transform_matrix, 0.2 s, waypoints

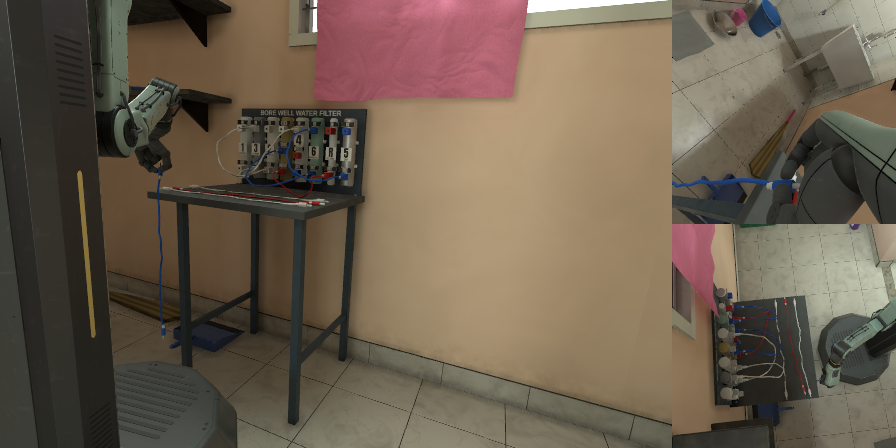R 427 181 792, 35 -15 -92, 15 98 -10, 1, tips 23 41 129, 24 68 131, 8 54 76, -13 52 68. Base. Camera -565 -648 887, 95 23 -20, 24 -97 5
matrix: -0.923 0.147 0.355 0.427 0.099 0.984 -0.149 0.181 -0.371 -0.102 -0.923 0.792; gripper: 0.001; thumb: 0.023 0.041 0.129; index: 0.024 0.068 0.131; middle: 0.008 0.054 0.076; ring: -0.013 0.052 0.068
base: 0.000 0.000 0.000

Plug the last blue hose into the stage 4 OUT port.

matrix: -0.908 0.166 0.386 0.434 0.127 0.984 -0.126 0.232 -0.400 -0.065 -0.914 0.792; gripper: 0.000; thumb: 0.023 0.047 0.127; index: 0.026 0.062 0.127; middle: 0.008 0.055 0.076
